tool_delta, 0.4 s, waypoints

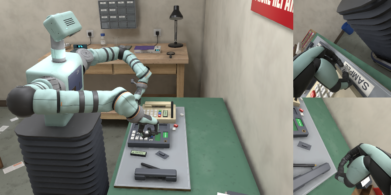R -7 541 787, 0 100 0, 94 0 33, 0, tips 14 33 90, 16 42 91, 6 37 57. L -79 698 1324, 0 100 0, 34 0 94, 8, tips 15 -24 91, 15 -52 92, 6 -38 53. Base. Camera 756, -1 43 90, 100 3 0

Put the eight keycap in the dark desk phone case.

R499500501500500500500t500502499i500498499m500500499 L461406485501502489492t500493497i501507497m500500500 B500500500
